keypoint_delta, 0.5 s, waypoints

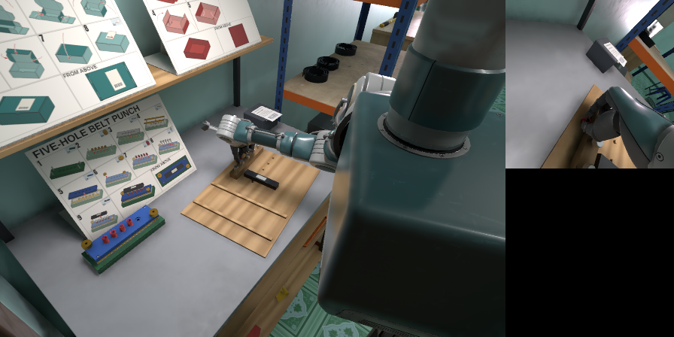R -31 706 873, 0 100 0, 39 0 92, 1, tips 15 35 124, 16 57 126, 6 44 69, -10 40 61, -21 40 55. Base. Camera 736, 2 66 75, 100 -3 0

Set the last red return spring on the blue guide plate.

R492456490501500505496500497t502516495i503485494m500500495r500500497l500501497 B500500500
